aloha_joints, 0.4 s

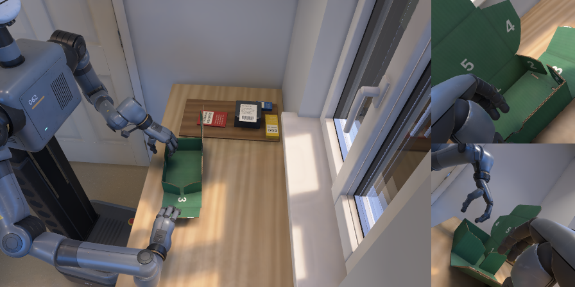R joints 23 36 -17 69 122 -82 -93, 528 -151 900, -1 69 -72, 0 72 69, 52, tips 17 12 124, 27 81 125, 6 81 125, -16 81 121. L joints -9 21 -40 132 -15 -86 46, 414 119 929, -2 -1 -100, -100 -9 2, 44, tips 16 -16 124, 26 -77 125, 6 -77 124, -15 -77 121. Torso joints 741. Base. Camera 818 -642 1896, -16 65 -74, 97 24 0
[-0.163, 0.372, -0.698, 2.300, -0.265, -1.496, 0.806, 0.46, 0.016, -0.016, 0.124, 0.026, -0.077, 0.125, 0.006, -0.077, 0.124, -0.015, -0.077, 0.121, 0.405, 0.630, -0.303, 1.213, 2.127, -1.436, -1.616, 0.55, 0.017, 0.012, 0.124, 0.027, 0.081, 0.125, 0.006, 0.081, 0.125, -0.016, 0.081, 0.121, 0.741, 0.000, 0.000, 0.000]

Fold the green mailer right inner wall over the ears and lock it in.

[-0.161, 0.364, -0.699, 2.272, -0.263, -1.494, 0.812, 0.42, 0.016, -0.019, 0.124, 0.026, -0.074, 0.125, 0.006, -0.075, 0.124, -0.015, -0.075, 0.121, 0.405, 0.632, -0.305, 1.216, 2.124, -1.433, -1.612, 0.55, 0.017, 0.012, 0.123, 0.027, 0.081, 0.125, 0.006, 0.081, 0.125, -0.016, 0.081, 0.121, 0.741, 0.000, 0.000, 0.000]
